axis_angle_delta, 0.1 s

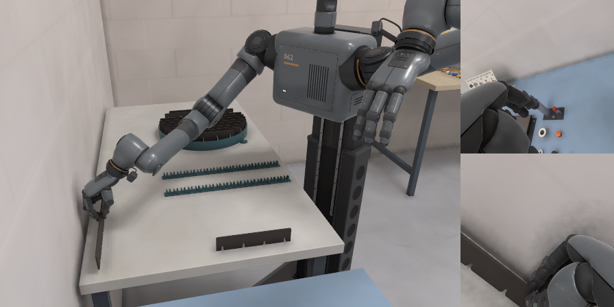R 740 -243 59, 2 -1 -100, 88 -48 2, 0, tips 17 39 123, 24 54 125, 6 54 124, -13 42 57. L 471 415 454, 0 1 -100, -100 -9 0, 96, tips 17 13 122, 29 -106 123, 6 -107 125, -18 -107 121. Base. Camera 1126 718 725, -62 -65 -44, -73 69 0

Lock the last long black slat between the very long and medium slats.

right position: -0.1 0.0 3.0; rotation: -0.39 -0.76 0.52 1.5; thumb: 0.3 2.5 -1.1; index: -0.1 -1.5 -0.7; middle: 0.0 -1.1 -0.6; ring: 0.0 -0.1 0.0
left position: -0.2 0.1 0.0; rotation: -0.17 -0.98 0.09 0.1
base: 0.0 0.0 0.0
